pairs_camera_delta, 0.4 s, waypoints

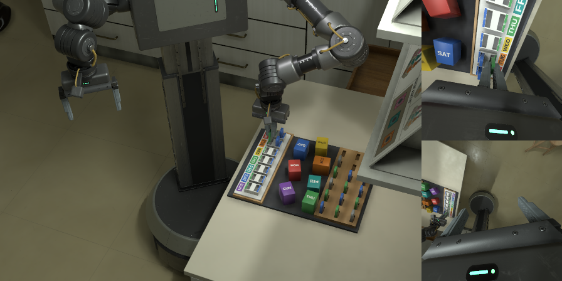R -292 -78 1622, 7 70 72, -97 20 -10, 110. L 198 -28 2138, 7 69 72, -92 -24 32, 7. Base. Camera 1606, -7 -70 -71

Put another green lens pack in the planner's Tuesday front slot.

R: position x=+0 y=+0 z=+0 | L: position x=+1 y=+12 z=+12 rotation rx=+0.0 ry=+0.0 rz=-0.1 grip=-7 | base forward=+0 left=+0 turn_left=+0.0
